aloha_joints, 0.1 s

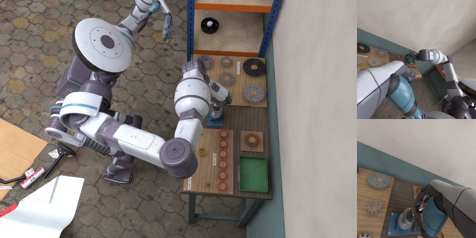R joints 147 26 -99 123 72 -96 117, 637 30 944, 0 1 -100, 93 -36 0, 8, tips 22 37 133, 31 77 136, 9 56 79. L joints 34 54 59 141 141 -87 73, 296 269 1151, -40 -86 -32, -92 35 20, 119, tips 21 14 152, 30 -130 154, 6 -130 154. Torso joints 276. Base. Camera 604 -827 2341, -9 47 -88, 99 14 -2
[0.599, 0.950, 1.038, 2.468, 2.465, -1.524, 1.275, 1.00, 0.021, 0.014, 0.152, 0.030, -0.130, 0.154, 0.006, -0.130, 0.154, 2.560, 0.453, -1.731, 2.151, 1.257, -1.679, 2.041, 0.07, 0.022, 0.037, 0.133, 0.031, 0.077, 0.136, 0.009, 0.056, 0.079, 0.276, 0.000, 0.000, 0.000]

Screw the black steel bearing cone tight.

[0.599, 0.951, 1.039, 2.469, 2.465, -1.523, 1.276, 1.00, 0.021, 0.013, 0.152, 0.030, -0.130, 0.154, 0.006, -0.130, 0.154, 2.561, 0.451, -1.731, 2.149, 1.259, -1.680, 2.039, 0.08, 0.022, 0.035, 0.133, 0.031, 0.078, 0.135, 0.009, 0.056, 0.079, 0.276, 0.000, 0.000, 0.000]
